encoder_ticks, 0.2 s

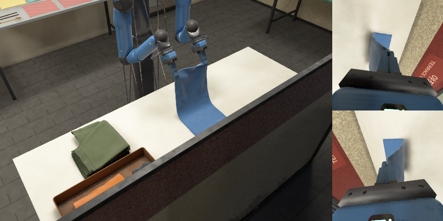R joints -27 -9 146 -16 -102 -72, 416 -115 284, 61 0 -79, -79 0 -61, 3. L joints -28 -8 144 -17 -101 -71, 423 106 278, 61 0 -80, 80 -1 61, 6. Torso joints 756. Base. Camera 1419 -946 1246, -57 44 -69, 61 79 0
1744,1945,3706,1862,888,1233,3,1731,1955,3682,1857,899,1243,6,756,0,0,2048

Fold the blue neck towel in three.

1725,1899,3714,1870,884,1262,2,1707,1911,3689,1858,892,1272,7,756,0,0,2048
